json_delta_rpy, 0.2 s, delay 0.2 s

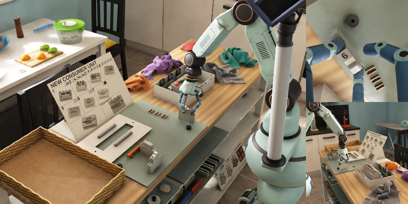R 391 79 94, -2 25 -97, 82 55 13, 39, tips 0 -31 146, 17 10 143, -26 18 146. Base. Camera -331 1342 1074, 49 -68 -54, -81 -59 0

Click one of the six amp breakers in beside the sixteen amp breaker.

{"arm": {"position": {"x": 9.6, "y": -18.4, "z": 34.6}, "rotation": {"roll": -2.0, "pitch": 2.2, "yaw": -9.5}, "grip": 0.17}}
